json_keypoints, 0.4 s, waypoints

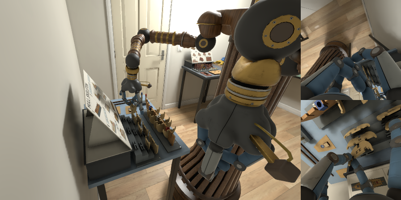R 598 -248 166, 4 -10 -99, 95 30 1, 0, tips 0 -9 178, 125 0 173, 0 10 178, -125 0 173. L 581 412 357, -1 0 -100, 94 35 -1, 4, tips 0 16 165, -25 0 113, -1 -7 177, 15 0 151. Base. Camera 812 544 645, -36 -80 -49, -92 39 4
{"right": {"points": [593.1, -235.4, 285.5, 588.5, -250.7, 166.2, 607.6, -244.7, 166.4], "thumb": [0.0, -8.7, 178.3], "index": [124.6, 0.1, 173.1], "middle": [-0.2, 9.9, 178.2], "ring": [-124.6, 0.0, 173.3]}, "left": {"points": [581.7, 411.2, 476.9, 592.1, 415.8, 356.8, 569.5, 407.4, 356.9], "thumb": [0.0, 16.3, 165.1], "index": [-25.2, 0.1, 113.0], "middle": [-0.5, -7.4, 177.4], "ring": [15.1, 0.3, 151.5]}, "base": [0.0, 0.0, 0.000]}

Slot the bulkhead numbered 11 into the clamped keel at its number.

{"right": {"points": [553.1, -248.9, 290.6, 552.3, -264.8, 171.2, 569.1, -253.3, 171.3], "thumb": [0.0, 5.0, 169.1], "index": [115.5, 0.1, 176.5], "middle": [-0.2, -11.1, 164.2], "ring": [-120.7, 0.0, 175.6]}, "left": {"points": [582.3, 411.8, 476.8, 592.4, 416.4, 356.7, 570.6, 408.0, 356.8], "thumb": [0.0, 16.3, 164.7], "index": [-26.3, 0.0, 113.5], "middle": [-0.4, -8.1, 176.7], "ring": [18.5, 0.3, 148.7]}, "base": [0.4, 0.1, 0.000]}
